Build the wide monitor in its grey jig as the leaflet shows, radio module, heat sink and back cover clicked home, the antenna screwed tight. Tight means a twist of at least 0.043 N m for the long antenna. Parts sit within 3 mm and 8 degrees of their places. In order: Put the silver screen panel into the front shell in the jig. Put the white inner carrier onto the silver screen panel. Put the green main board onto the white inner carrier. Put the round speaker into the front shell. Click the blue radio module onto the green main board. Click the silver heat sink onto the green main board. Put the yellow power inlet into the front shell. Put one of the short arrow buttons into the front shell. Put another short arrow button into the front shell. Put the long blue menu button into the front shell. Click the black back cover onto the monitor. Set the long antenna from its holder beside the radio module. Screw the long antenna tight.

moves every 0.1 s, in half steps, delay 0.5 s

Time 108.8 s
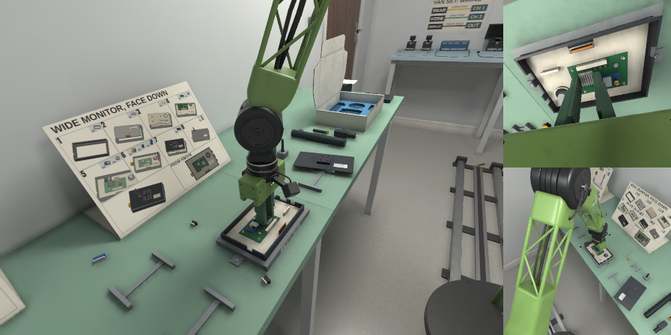C532 R502609362500600500442500418021e553442358

R494480541500494500500
R491492567500490500500
R486500602500486500500
R484500622500482500500
R481500635500482500500
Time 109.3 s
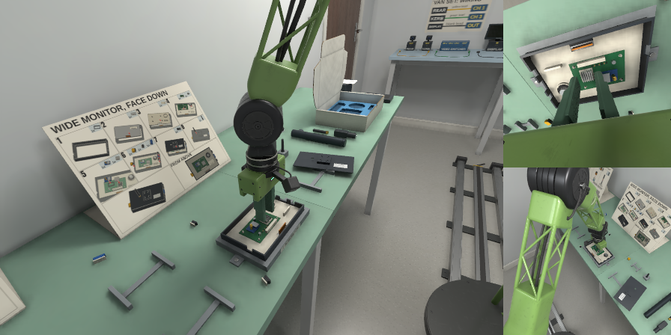C532 R502604363500600500443500418026e557438359

R481500635502482500500
R482500624502484500500
R486504604500486500500
R491518569500490500500
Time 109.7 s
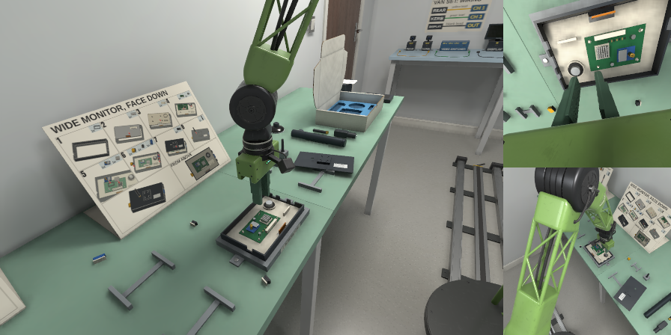C532 R500602379500600500450500413026e557440372

R496524539502494500500
R496522517502496502500
R499516506
hold
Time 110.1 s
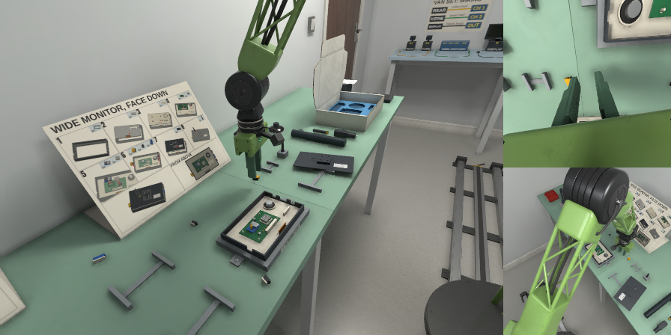C532 R495603409500600499463500407026e557444389

R500502498
hold
hold
hold
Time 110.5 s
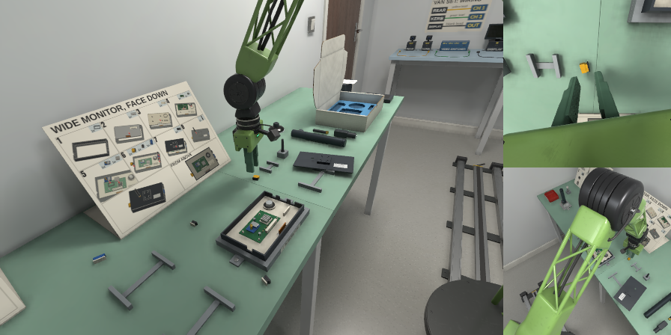C532 R495607414500600500466500406026e556448393

R506506497500502500500
R512514497500504500500
R510526497
R506534497
R502532498
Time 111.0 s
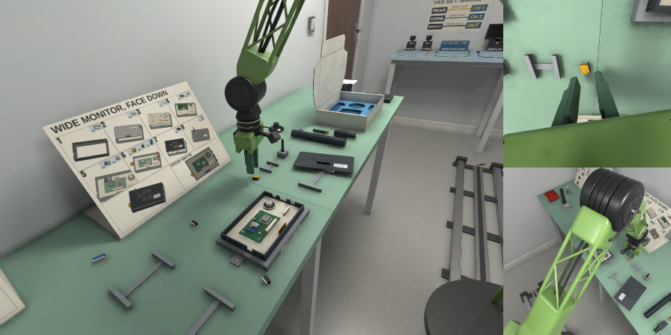C532 R495607414500600500466500406026e555448393

R502520500500500500483
hold
R500502500
hold
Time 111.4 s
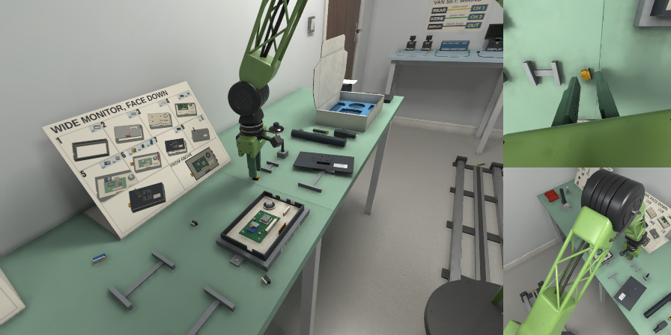C532 R497612413500600500464500407026e554450393

hold
hold
hold
hold
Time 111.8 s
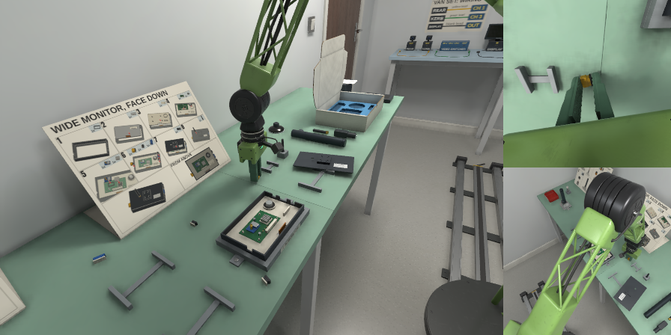C532 R497615413500600500464500407016e552452394

R500492500
R500480498500498500500
R499458492500488500500
R498442482500476500500
R496446464500456500500
R497462446500438500500
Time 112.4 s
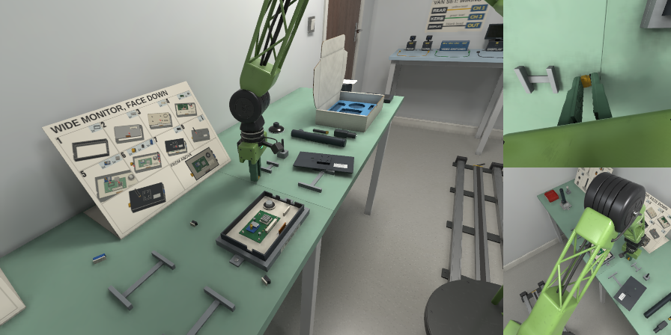C532 R497614413500600500464500407015e553451394

R495484432500424502500
R494492424500418502500
R494500420498416502500
R494502420498414502500
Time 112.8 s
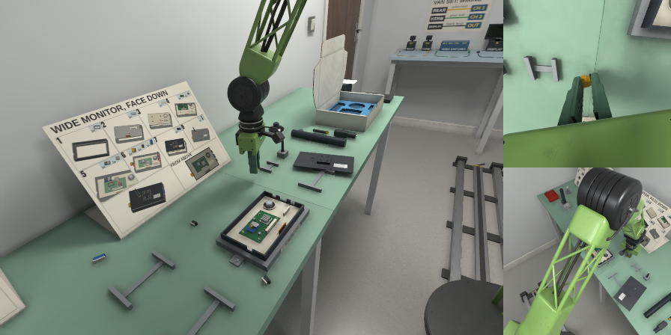C532 R496604409499600500482500402015e557444389

R494500422498414502500
R494500420498414500500
R496500420498414500500
R496500420498414502500
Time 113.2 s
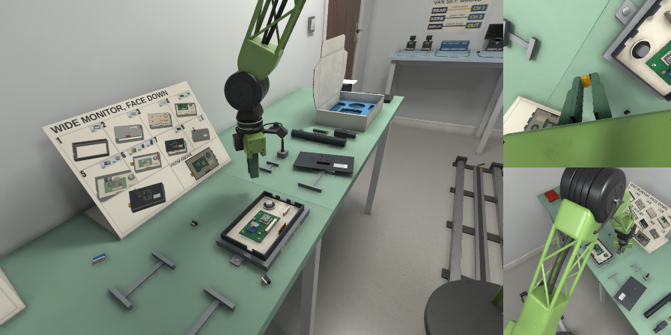C532 R495602394498600499540500408015e557441379

R496500420496414502500
R496500422496414500500
R496500422498416498500
R496500420498414498500
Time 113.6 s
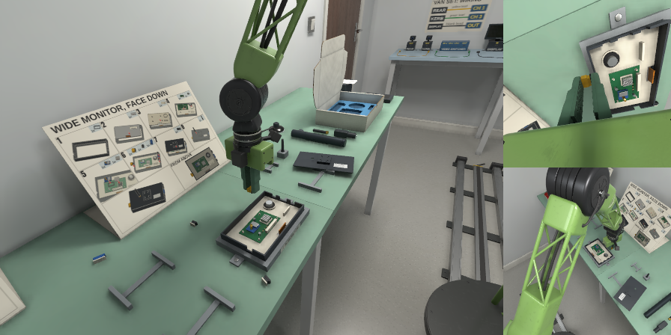C532 R494602375499600497590500457015e556441369

R496500422498414500500
R497500426496416500500
R497500434498424498500
R497504446498436498500
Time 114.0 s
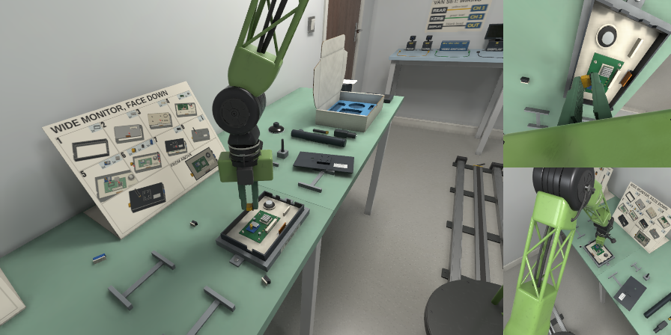C532 R493602358501600495598499519015e554441358

R498510464498456500500
R500516480498474500500
R501518492
R500514498500498500500
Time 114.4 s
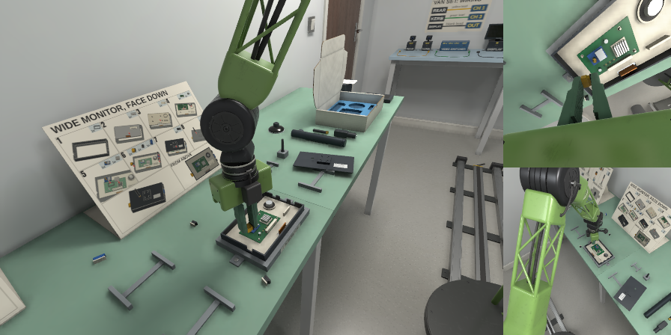C532 R492602344505600495575500566015e553442348

hold
hold
hold
hold
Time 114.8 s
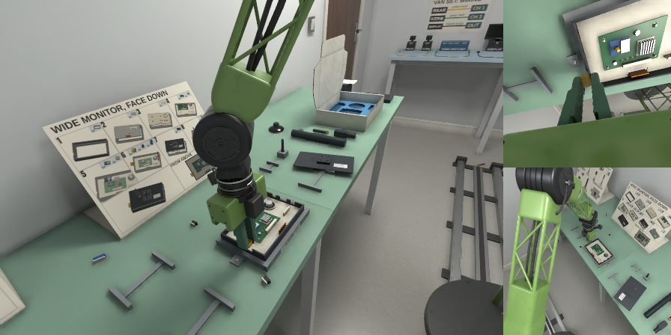C532 R492605339506600495558500581015e551444344

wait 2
R500504500
R498508498
R498508498500498500500
R500506500
R502504502
R502504504
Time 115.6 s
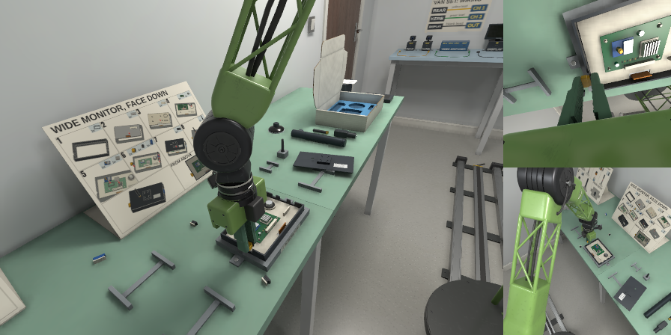C532 R492606339506600495558500581015e550445344

R502504504
R502504504
R498504502
R496502502
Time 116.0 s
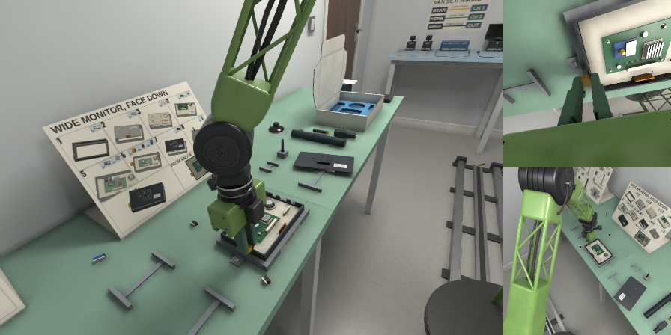C532 R492607339506600495557500582015e550446344

R496504500502500502500
R498506498504500504500
R498508498505500508500
R500508500505500508500
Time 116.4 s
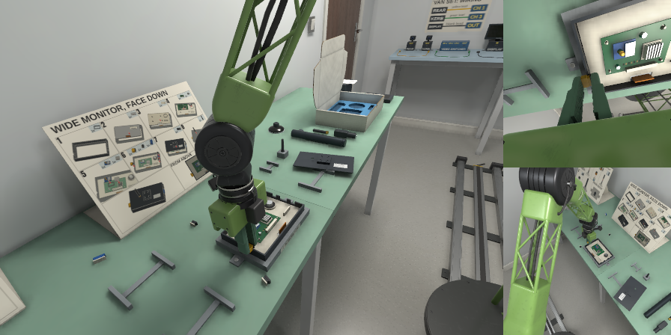C532 R492607339506600495557500582015e549446344

R500506500505500508500
R498506500
R500504500502500502500
hold
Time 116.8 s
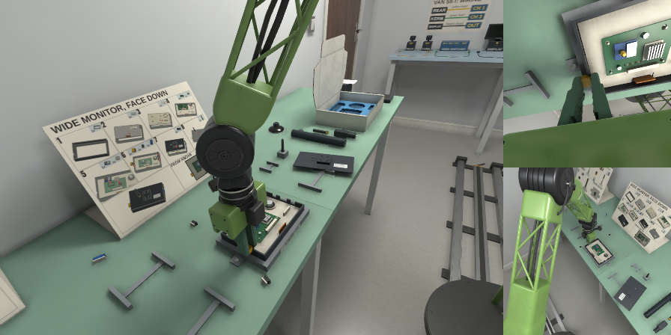C532 R492608339504600498558500582015e549446343

hold
hold
R500502500500500500510
R500500500500500500506
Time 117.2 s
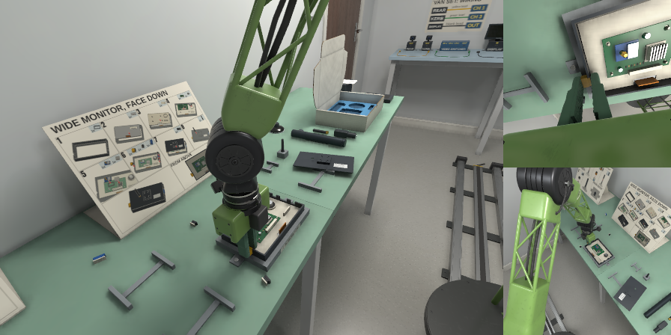C532 R492609339500600500558500582015e550446342

hold
hold
hold
hold
R500490500
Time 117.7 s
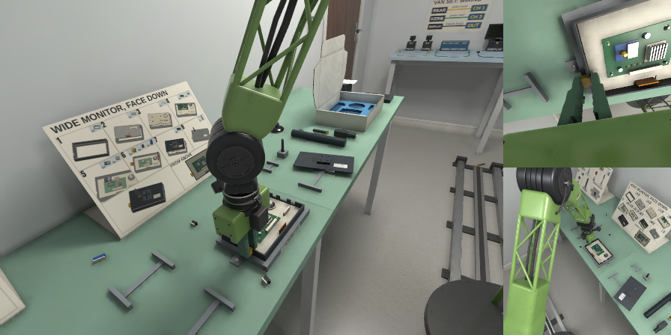C532 R492610339500600500558500582021e550446342

R496480502
R485476512
R470480523
R446488544
R426496562
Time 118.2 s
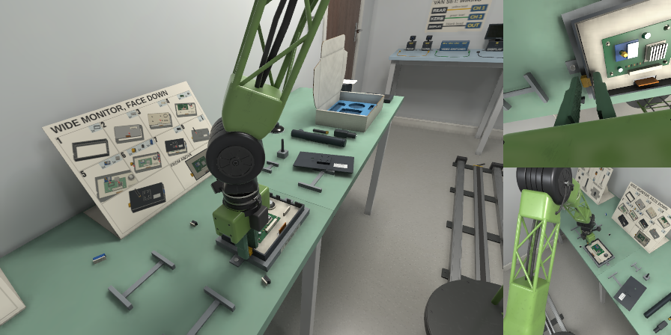C532 R492609339500600500558500582022e550445342

R407502576
R401502578
R411500571
R428502559
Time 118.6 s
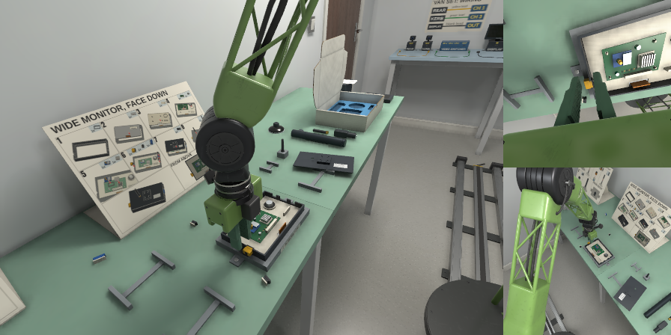C532 R484604346500600500558500582022e550445346

R452506539
R472512523
R487514507
R496514500
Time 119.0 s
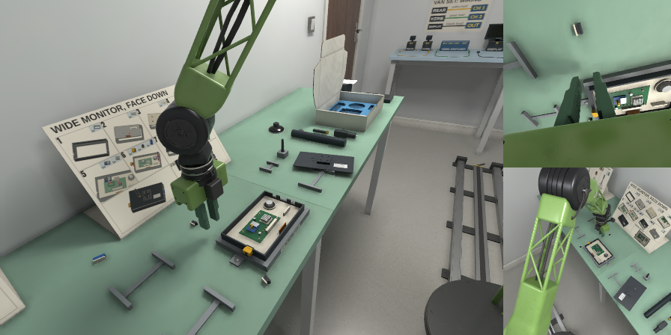C532 R464605361501600500558500582022e543455356

hold
hold
hold
hold
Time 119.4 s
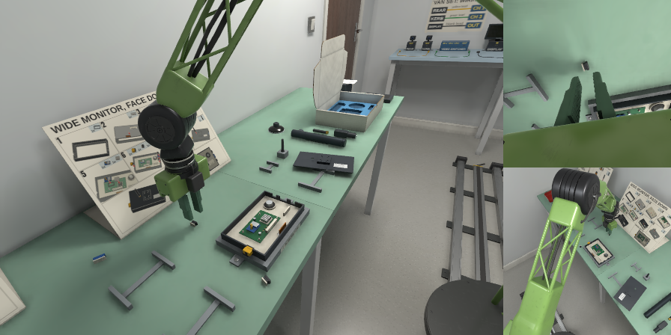C532 R459607366500600500558500582022e539460360

hold
R494506505500498500500
R491514509500496500500
R491528507
R496534502
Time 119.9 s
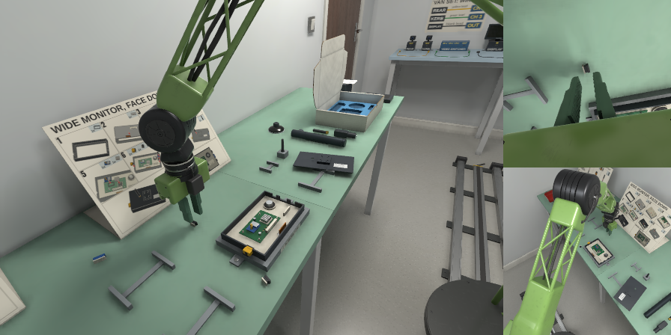C532 R459608366500600500558500582022e538461360

R500530500
R500520500500500500485
hold
hold
hold
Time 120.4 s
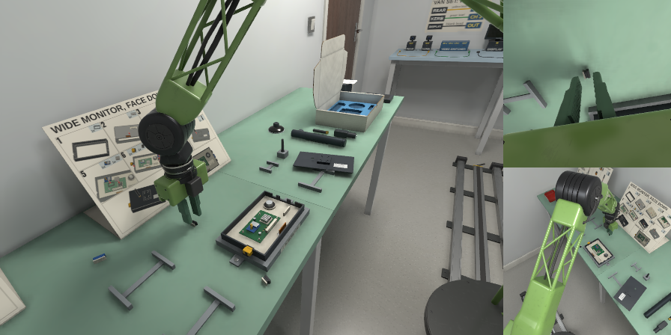C532 R457613367500600500556500583022e536465360

hold
hold
hold
hold
